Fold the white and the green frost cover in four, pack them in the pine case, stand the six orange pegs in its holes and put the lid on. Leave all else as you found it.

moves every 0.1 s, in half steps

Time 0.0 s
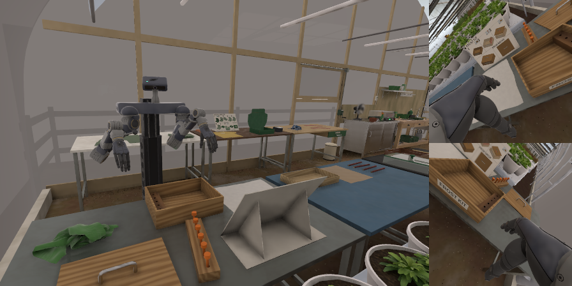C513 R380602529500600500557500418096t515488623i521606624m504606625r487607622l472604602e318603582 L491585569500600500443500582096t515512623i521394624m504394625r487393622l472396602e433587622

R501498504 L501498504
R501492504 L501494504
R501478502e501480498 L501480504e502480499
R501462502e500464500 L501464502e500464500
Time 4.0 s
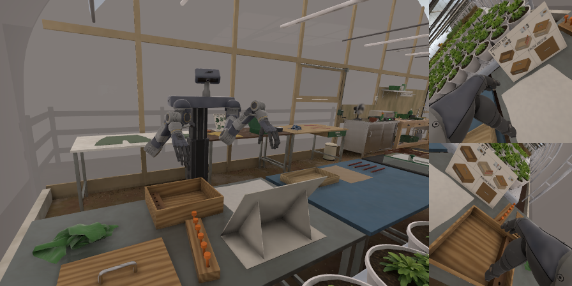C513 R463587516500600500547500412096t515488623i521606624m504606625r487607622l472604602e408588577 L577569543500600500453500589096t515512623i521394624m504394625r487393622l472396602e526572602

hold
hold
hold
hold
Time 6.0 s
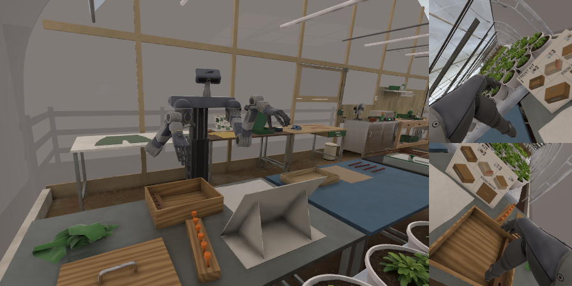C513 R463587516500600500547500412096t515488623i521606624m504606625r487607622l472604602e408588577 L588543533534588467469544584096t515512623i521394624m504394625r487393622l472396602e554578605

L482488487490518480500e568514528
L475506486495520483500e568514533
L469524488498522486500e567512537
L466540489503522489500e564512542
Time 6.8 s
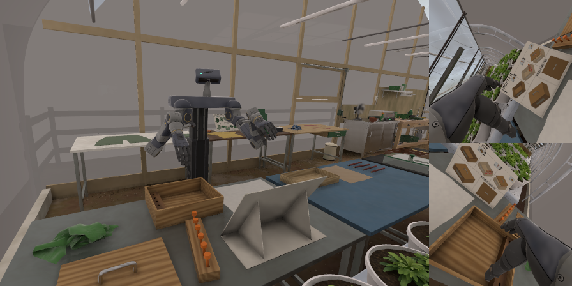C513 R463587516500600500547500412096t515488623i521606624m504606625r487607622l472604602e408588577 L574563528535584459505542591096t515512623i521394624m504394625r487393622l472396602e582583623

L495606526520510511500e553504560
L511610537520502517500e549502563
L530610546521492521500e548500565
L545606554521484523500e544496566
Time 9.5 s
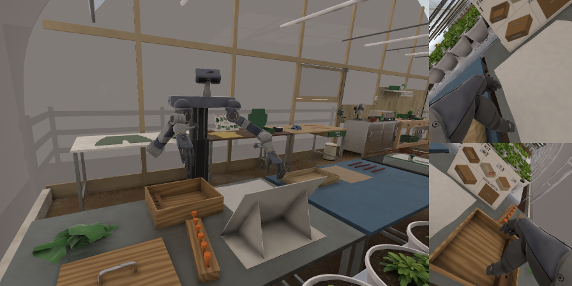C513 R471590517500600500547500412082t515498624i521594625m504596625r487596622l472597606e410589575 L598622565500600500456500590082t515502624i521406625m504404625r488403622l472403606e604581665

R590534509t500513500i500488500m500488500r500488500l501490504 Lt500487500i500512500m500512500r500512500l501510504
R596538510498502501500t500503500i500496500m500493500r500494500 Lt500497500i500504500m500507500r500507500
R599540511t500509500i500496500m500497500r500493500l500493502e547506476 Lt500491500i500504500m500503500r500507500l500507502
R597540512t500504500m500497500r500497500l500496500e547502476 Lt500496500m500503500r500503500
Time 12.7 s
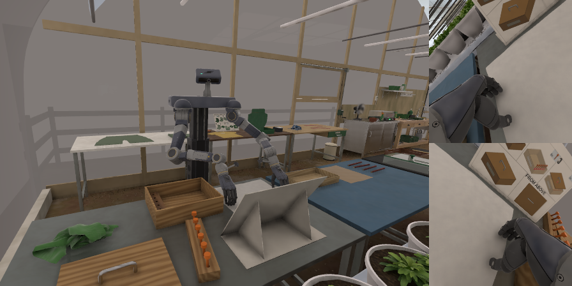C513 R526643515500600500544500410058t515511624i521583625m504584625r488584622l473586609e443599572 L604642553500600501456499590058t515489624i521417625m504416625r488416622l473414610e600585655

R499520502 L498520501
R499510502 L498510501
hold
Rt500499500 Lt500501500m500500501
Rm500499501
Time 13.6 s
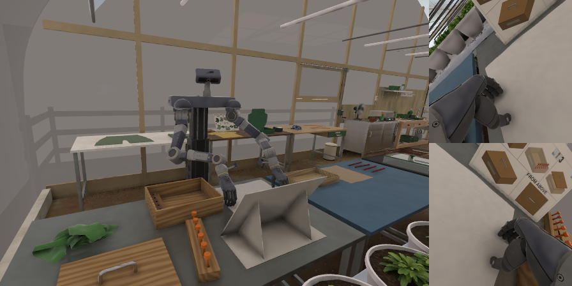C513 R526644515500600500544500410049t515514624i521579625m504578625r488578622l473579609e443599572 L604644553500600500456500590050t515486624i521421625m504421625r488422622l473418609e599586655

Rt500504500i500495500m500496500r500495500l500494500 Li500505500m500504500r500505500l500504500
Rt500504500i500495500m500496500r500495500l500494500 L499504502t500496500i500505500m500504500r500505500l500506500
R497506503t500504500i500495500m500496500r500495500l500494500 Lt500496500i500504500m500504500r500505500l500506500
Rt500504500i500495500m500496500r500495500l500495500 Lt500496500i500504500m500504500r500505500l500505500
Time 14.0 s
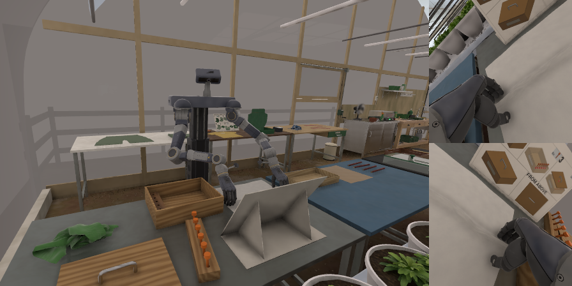C513 R526644515500600500544500410041t515517624i521573625m504573625r488572622l472571609e443599572 L604644553500600500456500590041t515482624i521426625m504427625r488428622l473425609e599586655

Rt500504500i500496500m500496500r500495500l500495500 Lt500496500i500504500m500504500r500505500l500505500
Rt500505500i500496500m500496500r500495500l500495500 Lt500496500i500504500m500504500r500505500l500505500
Ri500496500m500496500r500495500l500495500 Lt500496500i500504500m500504500r500505500l500505500
Rt500505500i500496500m500496500r500495500l500495500 Lt500495500i500504500m500504500r500505500l500505500
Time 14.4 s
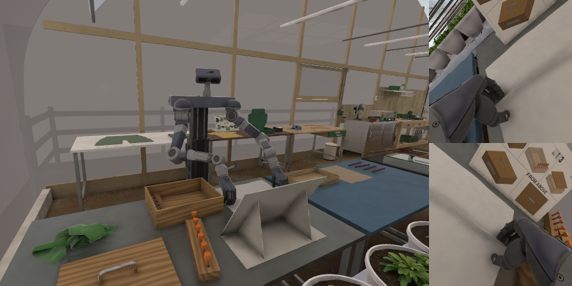C513 R526644515500600500544500410034t515520624i521569625m504569625r488566622l472566609e443599572 L604644553500600500456500590034t515479624i521431625m504431625r488434622l472430609e599586655

Rt500505500i500496500m500496500r500495500l500495500 Lt500495500i500504500m500504500r500505500l500505500
Rt500505500i500496500m500496500r500495500l500495500 Lt500495500i500504500m500504500r500505500l500505500
Rt500505500i500496500m500496500r500494500l500495500 Lt500495500i500504501m500504501r500505500l500505500
Rt500505500i500496500m500496500r500494500l500495500 L499506502t500494500i500504501m500504501r500505500l500505500
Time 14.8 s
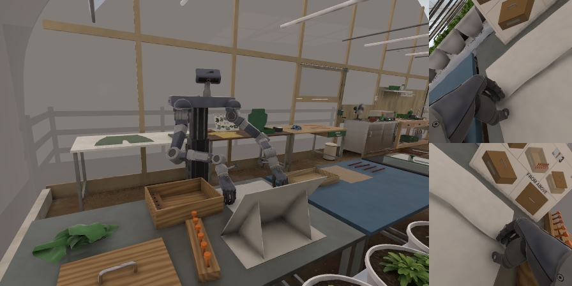C513 R526644515500600500544500410023t515525624i521563625m504563625r488559622l472559609e443599572 L604644553500600500456500590023t515474625i521436626m504436625r488441622l472437609e599586655

Rt500505500i500496500m500496500r500494500l500495500 Lt500494500i500505500m500504500r500505500l500505500
Rt500505500i500496500m500496500r500494500l500495500 Lt500494500i500507500m500505500r500505500l500505500
Rt500505500i500495500m500496500r500494500l501495500 Lt500494500i500506500m500505500r500505500l500505500
Rt500505500i500495500m500496500r500494500l501495500 Lt500494500i500506500m500505500r500505500l500505500
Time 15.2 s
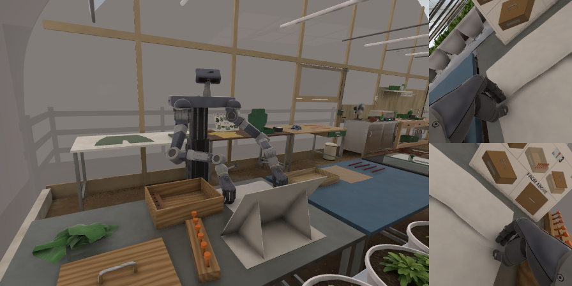C513 R526644515500600500544500410013t515530624i521558625m504558625r488552622l472552609e443599572 L604644553500600500456501590011t515468625i521443626m504442626r488447622l472444609e599586655

Rt500505500i500495500m500496500r500494499l500496500 Lt500493500i500507500m500506500r500506500l500505500
Rt500506500i500495500m500496500l500497500 Lt500492499i500507499m500505499r500505500l501505500
Rt500506500i500495500m500496500 Lt500492499i500509498m500505500l501505500
Rt500506500i500495500m500496500 Lt500496499m500506500
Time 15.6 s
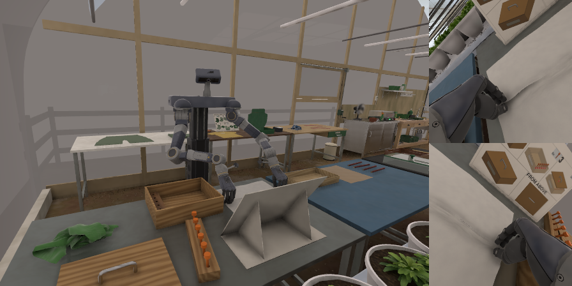C513 R526644515500600500544500410005t515534625i521553626m504555625r487547621l472549609e443599572 L604644553500600500456500590003t515465626i521447626m504447626r488452622l473450609e599586655

R498496501t500501500i500494499m500495500 L499496502i500505499
R499476502i500494498m500495499 L499476502t500493499m500502499
R499454502m500495500e495486483 L499452502t502482494i499508497m500503497
R497436503t501510497i500496498m500499499 L499436502t503469488i498514494m501507496
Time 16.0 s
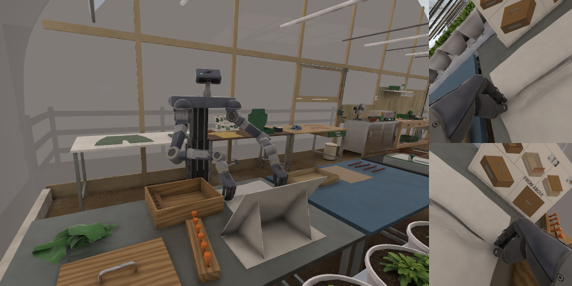C513 R526638515499600500544500410001t514533625i521549625m504550626r487547621l472549609e443597570 L604637553500600500456500590000t515464625i521451625m504448626r488453622l473451609e600585655

R497436503t503523492i499491496m500497497 L497436503t505462482i497519491m501510494e517472495
R498446501t504533486i498484493m501494496 L499446502
R498464501t504535484i498482492m501492496 L499464502
R499484502 L498484501m500511494
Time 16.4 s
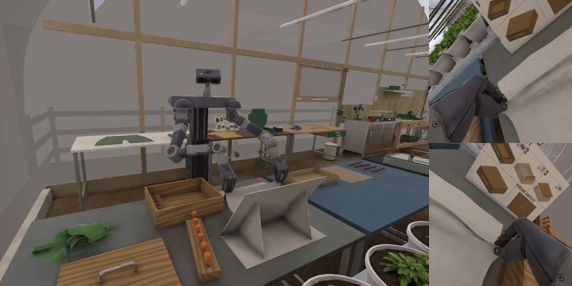C513 R526628515499600500544500410000t515535625i521550625m505550625r487547621l472549609e443594567 L603628553500600500456500590000t515462625i522451625m504448626r488452622l473451609e603580655

Rt505535483i498481491
Rm500492496
hold
Lm502507497
R499498502 L499496502
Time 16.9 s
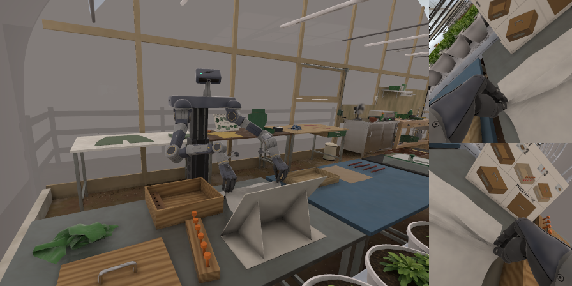C513 R526627515499600500544500410000t515536625i522550625m504550625r487547621l472549609e443594567 L603627553500600500456500590000t515460625i523450626m503452624r488453622l473451609e603580655

R493484512t504536483 L494482514
R487464527502500501500 L485462527502500499500i496520490
R481442541504498501500 L477442542504500501500
R475426551504498501500e488484487 L471428552505498503500t504465483e517474522
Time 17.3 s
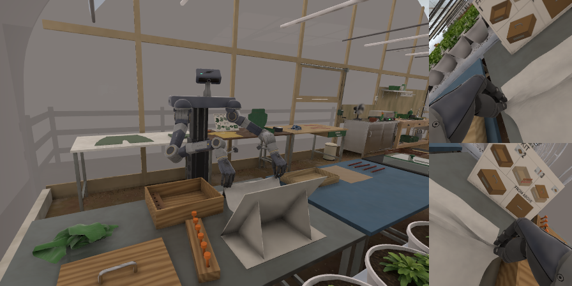C513 R524620520499600501544502410000t515536625i522550626m504550625r487547621l472549609e441594567 L601620558500600502456498590000t515460625i522449626m503452624r488453622l473451609e605578658

R472420556505498503500 L467420557506498505500e519470524
R473418558507498502500 L467418559506500505500e518468520
R474420562507500502500 L466420562507500502500m502508496e518468518
R471426565507500504500 L464426564507500504500e515468516
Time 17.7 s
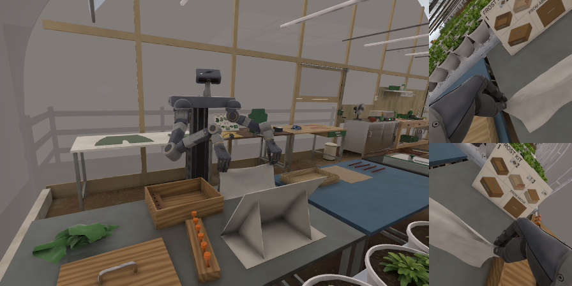C513 R518603533498600505545505411000t515536625i522550626m504550625r487547621l472549609e440590563 L594603571498600505455494589000t515459625i522449626m504451625r488453622l473451609e609572664

R465444575510498505500 L459444574510500505500e510478522
R458466585512498505500e494490493 L456466586512500505500e504490530
R453486590512500505500e476482490 L451486591512500505500e500500537
R452498593512500507500e465470485 L450500594512500507500e497506540
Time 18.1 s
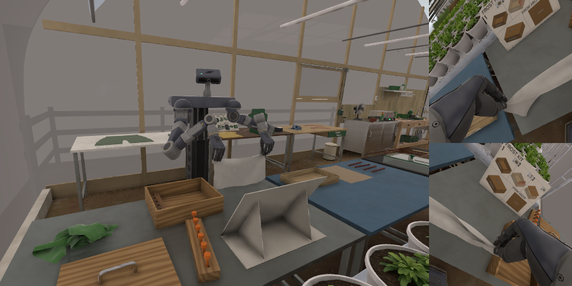C513 R510595550494599512545513412000t515536625i522550626m504550625r487547621l472549609e437586561 L585594589495599512455487588000t516459625i522448626m505451625r488453622l473451609e610569671

R452506593512500507500e462464484 L450506594513500509500e494512543
R454512592512500507500e462462484 L451512591512500507500e489514543
R461530580512498507500e457464489 L458530579512500505500e484524546
R467550566510498505500e451468497 L466552564510500505500e475532551
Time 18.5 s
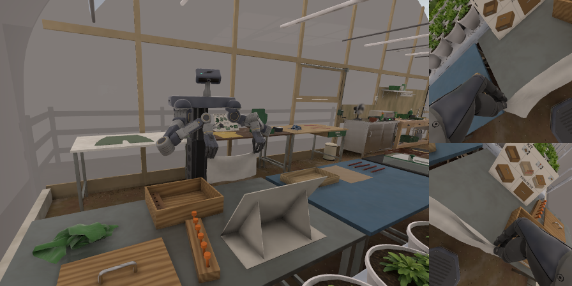C513 R500598570490598520544522413000t515536625i522550626m504550625r487547621l472549609e429579558 L575598608490598520455478587000t516459625i522448626m505451625r488453622l473451609e607573682

R477570544507500502500m501491496e448466500 L477570542e467538553
R489580520e453474503 L487580520e464536548
R501580496e468496511 L501580498
R512574476499500498500e482512518 L512574476
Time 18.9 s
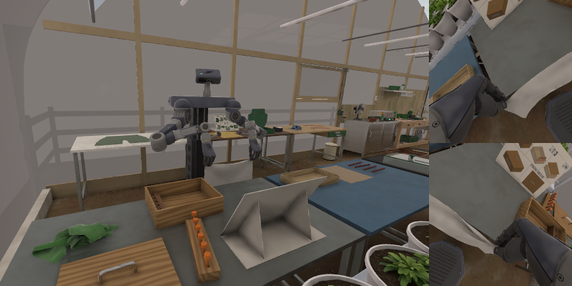C513 R497615575488597523544525414000t515536625i522550626m504550625r487547621l472549609e419575559 L572615613489597522456475586000t516459625i522448626m505450625r488453622l473451609e601581692

R524552454498500499500e496508507 L524550452498500499500
R534526436495500497500e509510502 L533526434495500497500
R537510427493500496500e516510497 L537512427493500496500
R537506425e521502492 L537506425493500496500
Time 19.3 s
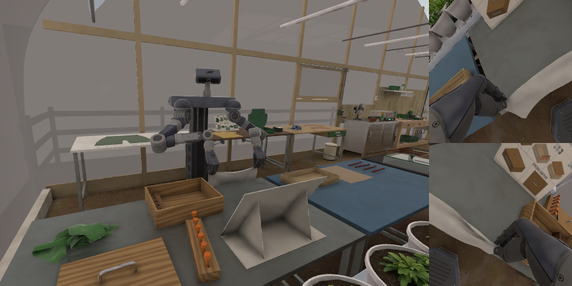C513 R504623561490598520544522413000t515536625i522550626m504550625r487547621l472549609e420577560 L579623600490597520456478587000t516459625i522448626m505450625r488453622l473451609e601583684

R537504425495500497500e523492487 L537504425
R537508427493500496500e525492486 L537506427495500497500
R537516427e528496488 L538516429495500497500
R536526429e530500489 L536526429495500497500
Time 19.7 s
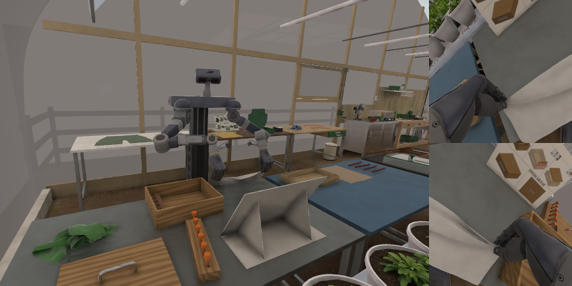C513 R512625546491598516545519413000t515536625i522550626m504550625r487547621l472549609e426575557 L587624585492598517455481587000t516459625i522448626m505450625r488453622l473451609e604582672

R535536434498500499500e533502491 L534534432
R532542437e534506494 L532542437
R530542439e536508496 L530542439
R529540442e540506495 L529540442
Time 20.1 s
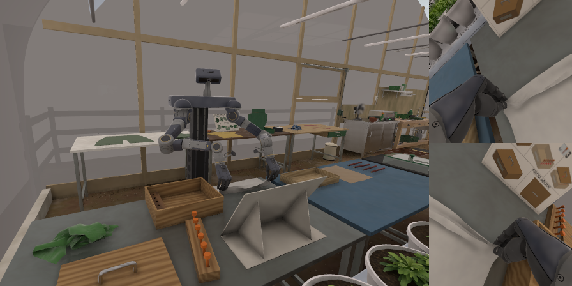C513 R519633531492598516545518412000t515536625i522550626m504550625r487547621l472549609e434576555 L594633570492598516455482587000t516459625i522448626m505450625r488453622l473451609e603582661

R530536444e542502494 L529534442
R528530446e544498494 L528528444
R524522454 L524522454
R518516461 L521516463
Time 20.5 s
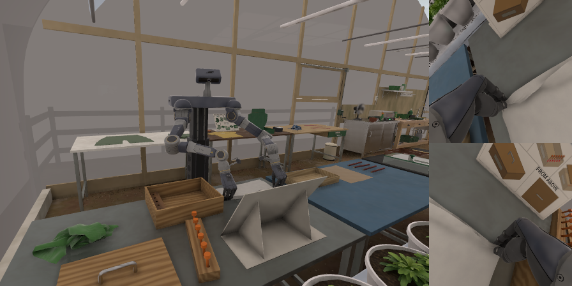C513 R527641517492598516545518412000t515536625i522550626m504550625r487547621l472549609e443576554 L602641556492598516455482588000t516459625i522448626m505450625r488453622l473451609e601580649

R510508478 L510508478
hold
L499498502498500499500
hold
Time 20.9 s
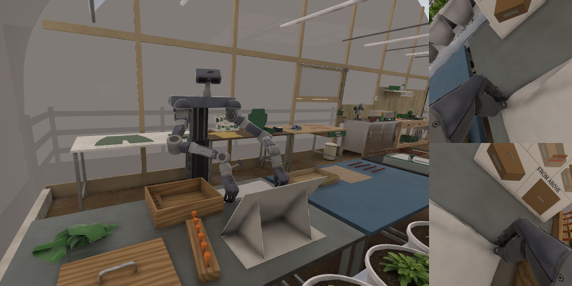C513 R528642514492599515545517412000t515536625i522550626m504550625r487547621l472549609e445576554 L603642552493599515455483588000t516459625i522448626m505450625r488453622l473451609e600580647

hold
hold
hold
R499500502 L499502502
R499500502
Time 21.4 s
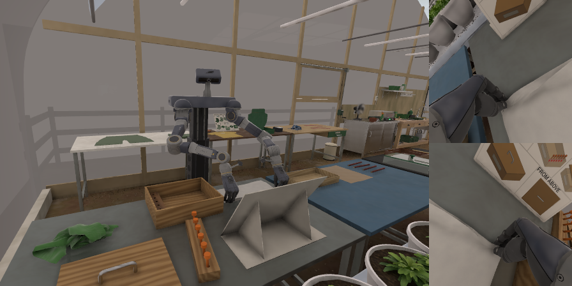C513 R528642514492599515545517412000t515536625i522550626m504550625r487547621l472549609e445576554 L603642552493599515455483588000t516459625i522448626m505450625r488453622l473451609e600580647

hold
hold
Rt504532486i497484493m500494497r500503501l499502501 L498498501t503471485i497519491m499507496r500498500l499498501
R499496502t502511495i499502499m500508500r499512502l497512502 L498496501t501492495i499499500m499492500r499489501l497488502
Rt501486500i500525502m500524501r498528502l498530501 L499494502t499519500i500477501m499476501r499472502l497473502
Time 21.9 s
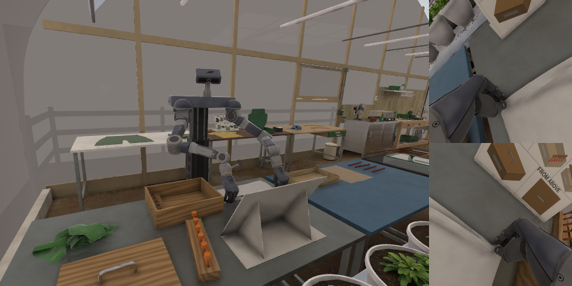C513 R528642514492599515545517412000t513540623i523552626m504555625r487554623l470556611e445576554 L603642552493599515455483588000t515457623i522444627m504447625r487446623l470444611e600580647

R498492501t502471500i499529500m501527500r500536500l501531500 L499492502t500529501i499474500m500472502r499471500l500472500
R500478500t501469501i499528499r501524499l502522498 L498478501t499533501i499477498m500474499r501481499l502478498
R501460502500498500500t500483500m500513499r502511498l502510498 L496460501500502500500t500518500i499486498m500486499r501491498
R504444505499492498500t500495500r501502499l501504499e494472487 L489444505500508500500r501493499l502494498
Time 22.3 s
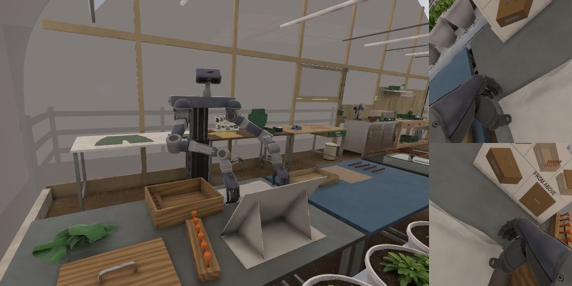C513 R529636514492599515546517413057t515510624i521583625m504582625r488584622l472584610e445575553 L603636553493599515456483588057t515489625i521418625m504417625r487420622l472417610e601579647

R509438510499482498500m500503500 L481440512498518501500i500497500l501497499
R520456517499464496500 L462456519496536501500e514486521
R530478525498448494500 L445476524495552504500e511496530
R534488525498440492500 L436488529493560504500e504508530
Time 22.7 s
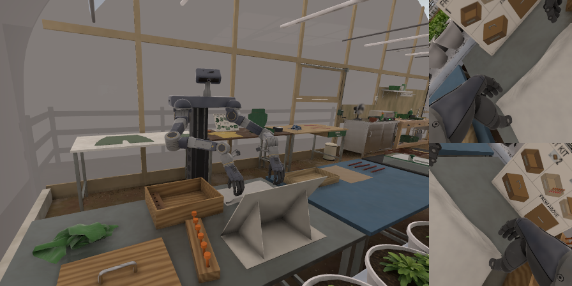C513 R534628518491599511571514431058t515510624i521584625m504583625r488584622l472585609e443570551 L593628557496599514485486598059t515490625i521416626m504416625r488416622l472415609e604577652

R535492527498438492500 L434494530493562504500e502512529
R535494527498438492500 L434494530492562502500e500508521
R535494527498438492500 L434494531492562502500
R533494528498438492500 L436494531493562504500
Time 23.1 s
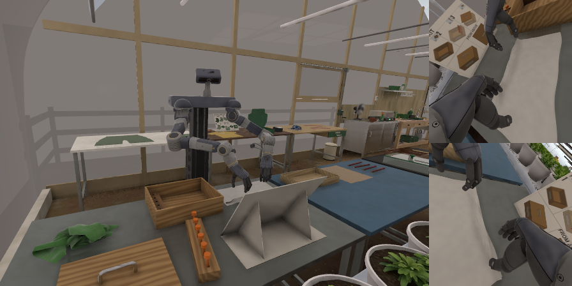C513 R542627524493600506595509471058t515510624i521584625m504583625r488584622l472585609e446571552 L579627563500600509532492594059t515490625i521416626m504416625r488416622l472415609e604579658

R533496528498438492500 L436494529495562504500
R534494525498438492500 L436494529494562502500
R532494526498438492500 L436494531492562502500e498502492
R532494526498440492500 L440494530493560504500e499500488
